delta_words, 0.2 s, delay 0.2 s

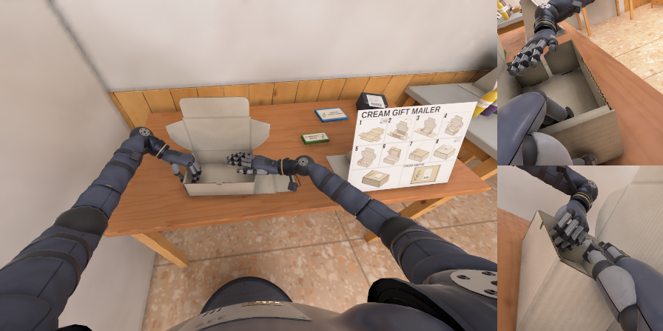R -6 575 405, -58 82 -1, -78 -55 31, 29, tips 54 105 74, 26 143 97, 4 154 102, -18 144 97, -39 124 84. L -220 559 379, 19 91 -36, -98 18 -8, 8, tips 16 -34 124, 20 -57 123, 4 -58 122, -12 -59 120, -28 -60 109. Base. Head -7 51. Camera 1369, 0 77 63, 100 0 0

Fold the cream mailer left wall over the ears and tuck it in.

R right 1 down 23 near 3 tipnear 3 open 2t503498501i500500500m500500500r500501500l496495505 L up 2 tipnear 4 ccw 2 tipright 1 close 7t506458478i500519493m500507498r500503499l501502500 B500500500
